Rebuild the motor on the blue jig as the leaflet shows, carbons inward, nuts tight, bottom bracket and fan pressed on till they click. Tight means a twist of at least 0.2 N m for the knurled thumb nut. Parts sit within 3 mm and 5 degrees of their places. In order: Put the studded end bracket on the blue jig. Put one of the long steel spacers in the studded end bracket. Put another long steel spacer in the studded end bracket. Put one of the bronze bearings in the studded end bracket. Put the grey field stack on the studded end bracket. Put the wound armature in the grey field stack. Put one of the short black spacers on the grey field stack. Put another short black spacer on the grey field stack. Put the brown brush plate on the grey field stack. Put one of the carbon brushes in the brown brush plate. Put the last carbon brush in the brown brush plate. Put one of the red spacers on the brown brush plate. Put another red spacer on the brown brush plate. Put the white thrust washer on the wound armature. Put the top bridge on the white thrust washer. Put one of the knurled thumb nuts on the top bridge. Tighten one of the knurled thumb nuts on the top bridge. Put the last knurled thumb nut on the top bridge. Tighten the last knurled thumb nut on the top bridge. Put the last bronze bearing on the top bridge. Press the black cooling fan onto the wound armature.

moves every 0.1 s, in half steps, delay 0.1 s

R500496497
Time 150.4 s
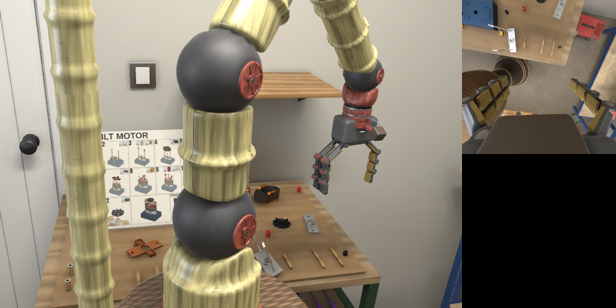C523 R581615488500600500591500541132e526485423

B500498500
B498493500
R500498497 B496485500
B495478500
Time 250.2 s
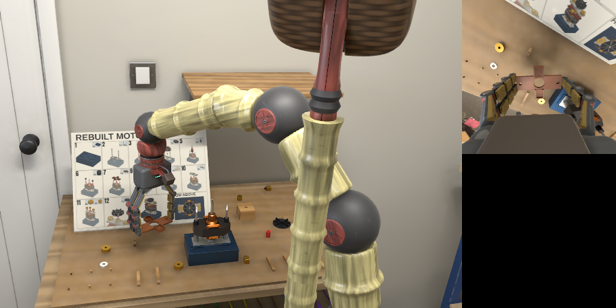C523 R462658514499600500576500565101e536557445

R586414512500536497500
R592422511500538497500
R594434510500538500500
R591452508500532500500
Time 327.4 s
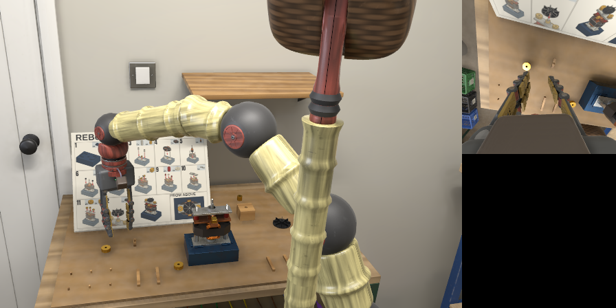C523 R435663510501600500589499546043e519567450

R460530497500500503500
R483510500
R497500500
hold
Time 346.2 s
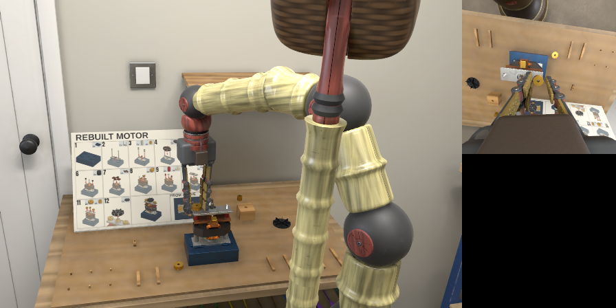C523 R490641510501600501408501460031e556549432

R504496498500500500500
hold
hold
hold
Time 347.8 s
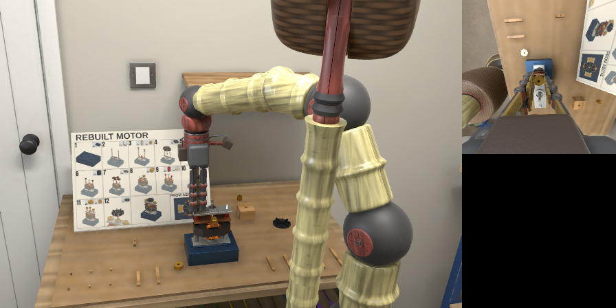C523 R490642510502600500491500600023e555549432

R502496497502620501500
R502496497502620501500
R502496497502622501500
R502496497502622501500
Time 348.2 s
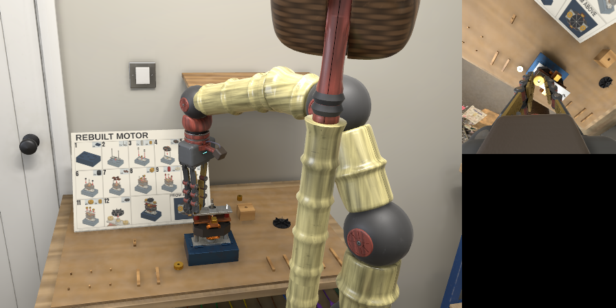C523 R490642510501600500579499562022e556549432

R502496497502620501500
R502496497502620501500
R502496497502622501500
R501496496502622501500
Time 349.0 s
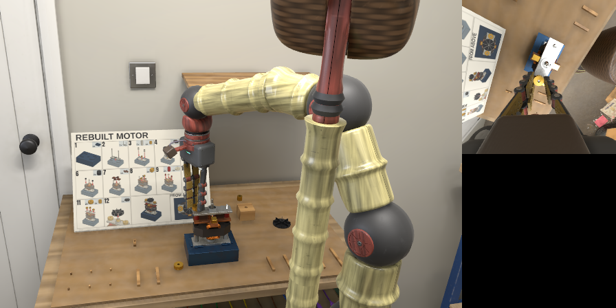C523 R490642510501600500544500410022e556549432

R501496496502620501500
R500496497503620502500
R500496497503614502500
R500496497502572501500
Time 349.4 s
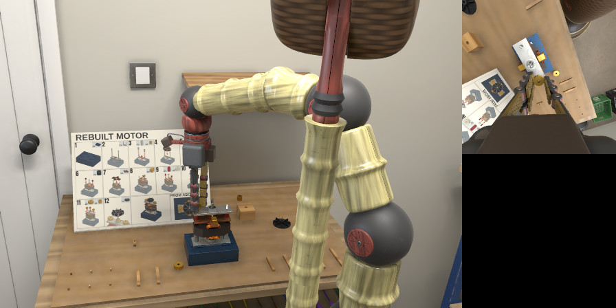C523 R490642510501600500459501409022e556549432

R500496497500528500500
hold
hold
R501496496502500501510
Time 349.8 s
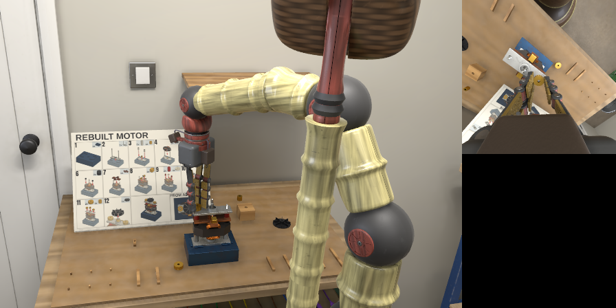C523 R490642510501600500440501420022e555549432

R501496496502500501508
hold
hold
hold
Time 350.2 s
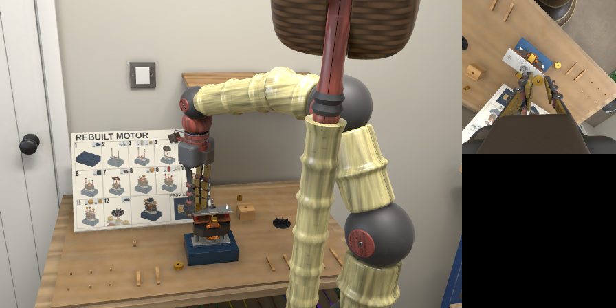C523 R490642510501600501441501420028e556549431

hold
R503498502499492502500
R503496500498452499500
R504494498498408499500
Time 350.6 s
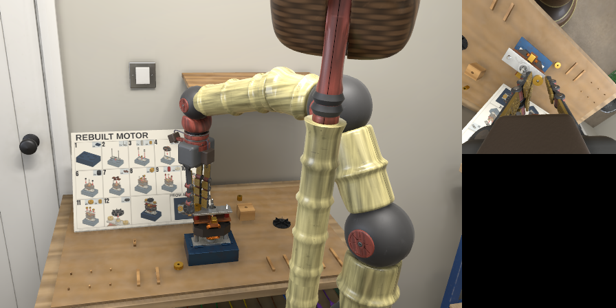C523 R490642510501600501446501416031e556549432

R504496498500386500500
R504496498500380500500
R503496500498380499500
R503496500498382499500
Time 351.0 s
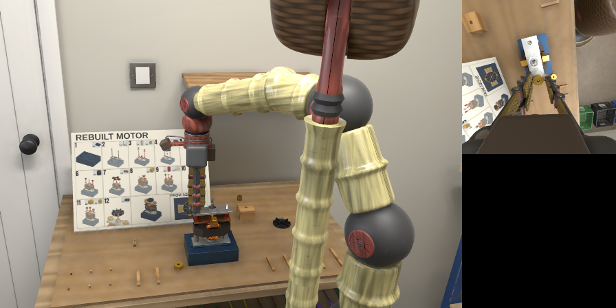C523 R490642510501600501516501401031e556549431

R504498501498382499500
R506496499498380499500
R503496500497380500500
R503498500497382500500
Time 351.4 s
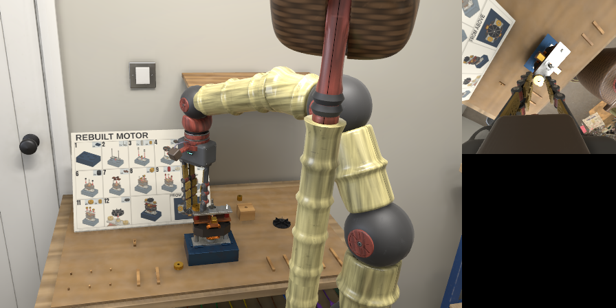C523 R490642510501600501587499450031e556549432

R503498500500382500500
R503496500500382500500
R503496500500380500500
R502498501498380499500
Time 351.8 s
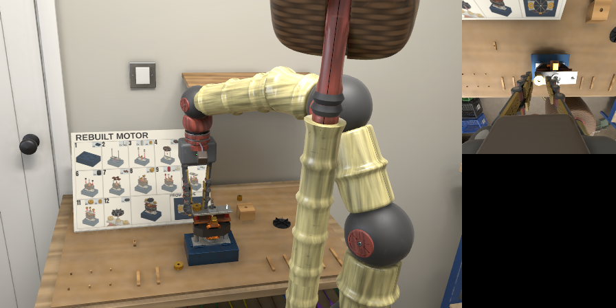C523 R490641510501600501589499546031e556549432

R502498501498382499500
R500496500498382499500
R501496498500382500500
R502496497500380500500
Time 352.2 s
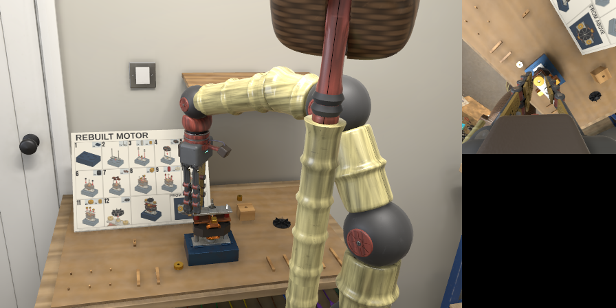C523 R490642510501600500520499598031e555549432

R504496498500380500500
R503496500498382499500
R501498498498382499500
R501498498498382499500
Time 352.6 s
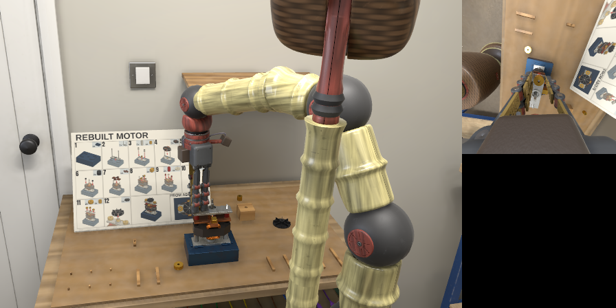C523 R490642510501600501437500578031e555549432

R502496497500382500500
R502496497499380502500
R504496498497380500500
R503496500498390499484
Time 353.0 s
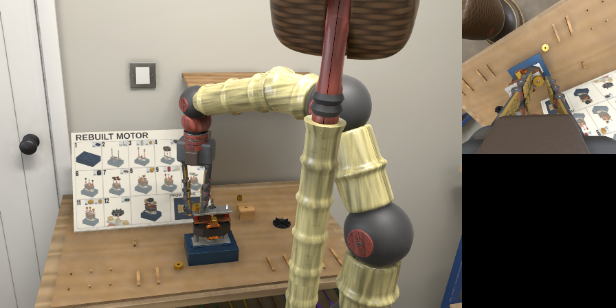C523 R490642510501600501401501511031e556549432

R503496500500430500500
hold
hold
hold
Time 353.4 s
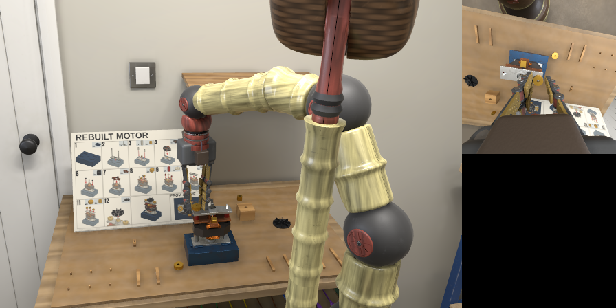C523 R490642510501600501409501459026e556549432

hold
hold
hold
R500496497500508500500
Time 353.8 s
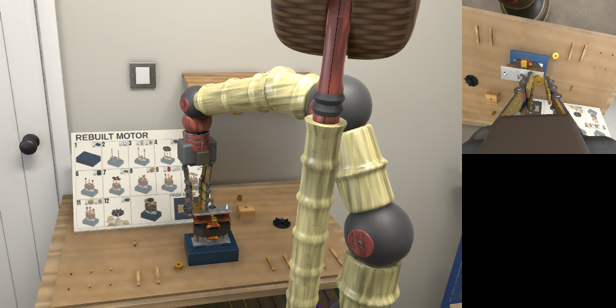C523 R490642510501600501409501459023e556549432

R500496497500548500500
R500498497502594501500
R501498498502616501500
R501498498502620501500
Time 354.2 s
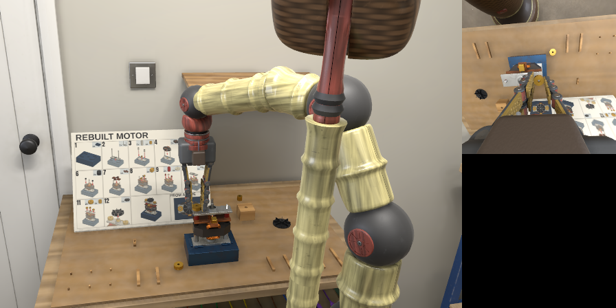C523 R490642510501600501400501492023e556549432

R501498498500622503500
R501498498500622503500
R501498498502620501500
R501498498502620501500
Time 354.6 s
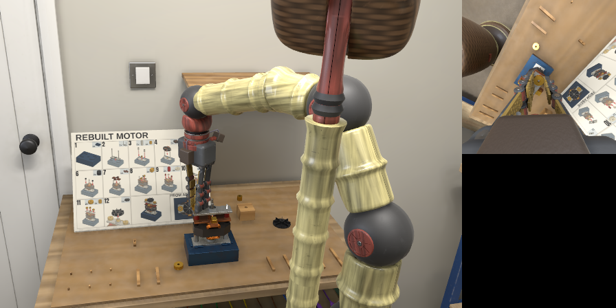C523 R490642510501600501431500573023e555549432

R501498498502622501500
R501498498500622503500
R502496497503620502500
R502498497503620502500
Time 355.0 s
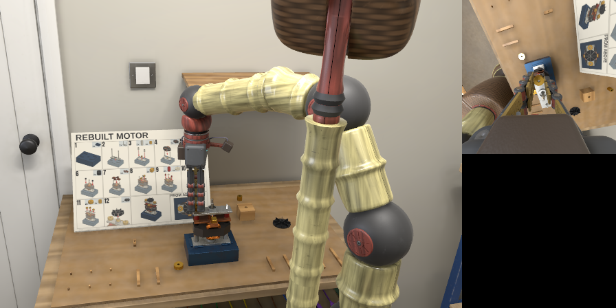C523 R490642510501600500513500599023e555549432

R502496497502622501500
R502496497502622501500
R502496497502620501500
R502498497502620501500
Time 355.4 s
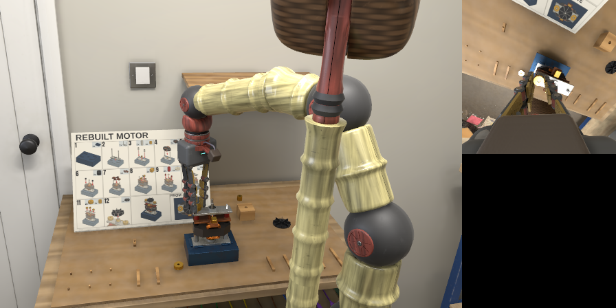C523 R490642510501600501590499543023e556549432

R502498497502622501500
R502498497502622501500
R501498496500622503500
R501498496500620503500
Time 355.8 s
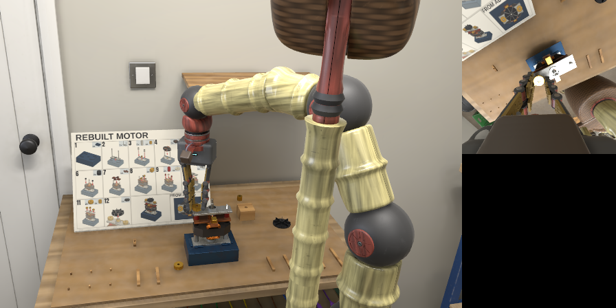C523 R490642510501600501590499457023e556549432

R501498496500620503500
R501498496502622501500
R501498496502622501500
R500498497502620501500
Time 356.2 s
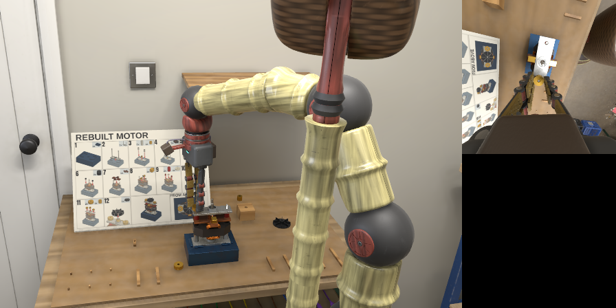C523 R490642510501600501523500403023e556549432

R500498497500620503500
R500498497502614501500
R500498497502572501500
R500496497502528501500
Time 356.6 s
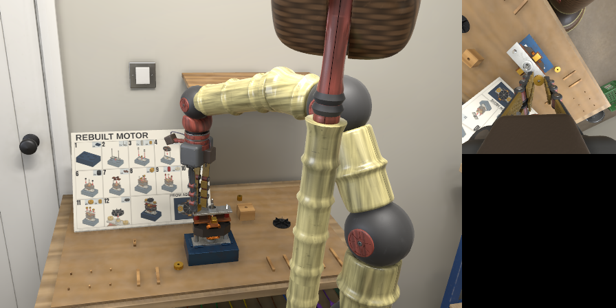C523 R490642510501600500450501413023e555549432

hold
hold
R500496497500500500510
R500496497500500500508
